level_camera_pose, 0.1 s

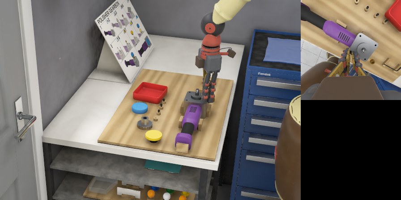R 223 847 1593, 0 100 0, -31 0 95, 6. Base. Camera 943, 1 48 88, 100 -2 0
R556712648500600500469500595006 B500500500

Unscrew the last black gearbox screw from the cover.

R555712649500600500441500580000
